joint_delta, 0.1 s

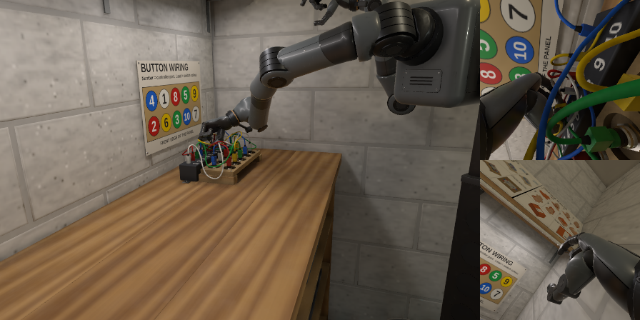R joints 46 -1 -23 129 4 -75 18, 531 58 1402, 68 46 -57, 47 33 82, 43, tips 17 6 119, 27 87 120, 6 44 75, -13 40 67. L joints 64 47 -94 64 32 -81 75, 676 428 937, -25 63 -73, -84 -52 -17, 0, tips 14 -36 106, 25 -56 110, 6 -45 64, -14 -43 56. Torso joints 744. Base. Camera -442 959 1226, 82 -50 -27, -53 -85 -2

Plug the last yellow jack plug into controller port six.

R501500500498500501500501t500500500i500500499m500500500r500500500 L497501510502505512508500t505487494i499513491m500500500r500500500
